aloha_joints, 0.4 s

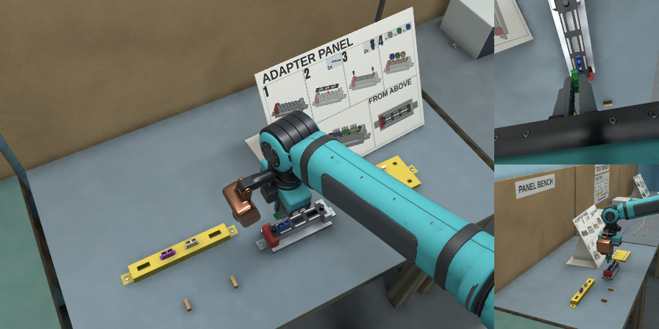R joints -17 -6 112 1 74 -80, 559 158 108, 0 1 -100, -99 -13 0, 8. Camera 124 390 965, 54 -20 -82, -34 -94 0
[-0.303, -0.110, 1.951, 0.009, 1.296, -1.397, 0.08]

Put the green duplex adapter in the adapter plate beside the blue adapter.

[-0.232, -0.119, 2.015, 0.000, 1.243, -1.465, 0.00]
